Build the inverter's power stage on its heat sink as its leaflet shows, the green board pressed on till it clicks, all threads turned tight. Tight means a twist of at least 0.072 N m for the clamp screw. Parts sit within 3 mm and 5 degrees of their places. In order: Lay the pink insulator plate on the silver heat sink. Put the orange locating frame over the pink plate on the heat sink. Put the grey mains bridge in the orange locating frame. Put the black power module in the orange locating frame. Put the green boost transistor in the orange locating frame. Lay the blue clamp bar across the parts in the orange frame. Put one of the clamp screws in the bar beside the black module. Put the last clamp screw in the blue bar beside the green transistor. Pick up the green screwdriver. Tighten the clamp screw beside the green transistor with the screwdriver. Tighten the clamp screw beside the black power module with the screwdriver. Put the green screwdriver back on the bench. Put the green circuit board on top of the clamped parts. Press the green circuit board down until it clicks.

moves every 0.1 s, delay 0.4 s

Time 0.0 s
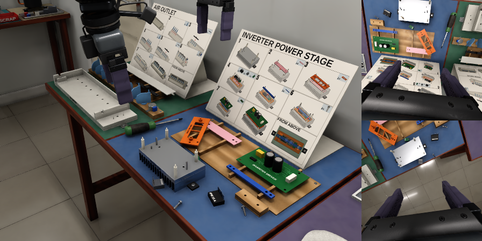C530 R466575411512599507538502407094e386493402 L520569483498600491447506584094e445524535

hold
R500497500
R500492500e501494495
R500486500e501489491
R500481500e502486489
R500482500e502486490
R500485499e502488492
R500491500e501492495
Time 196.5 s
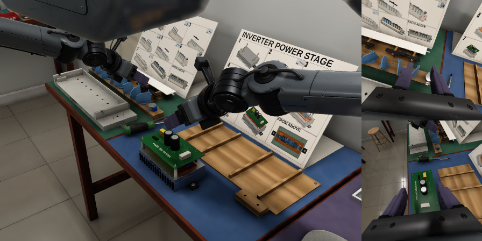C530 R498602429454564561580500560070e586542335 L465617520554564555571500430042e370544439

hold
hold
hold
hold
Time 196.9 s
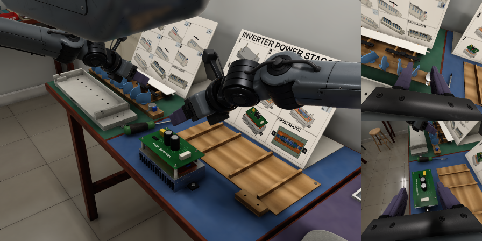C530 R501598426454564561580500560070e588539331 L465617520554564555571500430042e370544439

hold
hold
hold
hold
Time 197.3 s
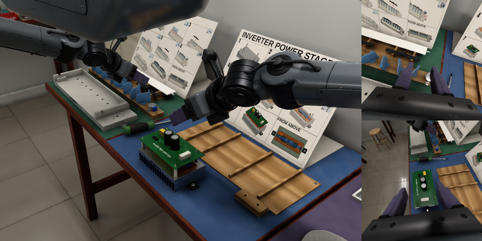C530 R501598426454564561580500560070e588539331 L465617520554564555571500430042e370544439

hold
hold
hold
hold
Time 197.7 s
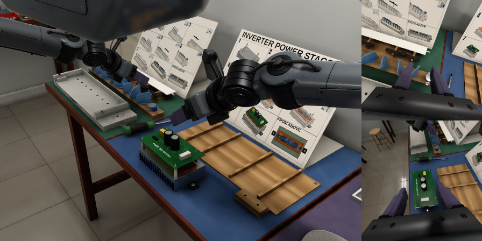C530 R501598426454564561580500560070e588539331 L465617520554564555571500430042e370544439

done
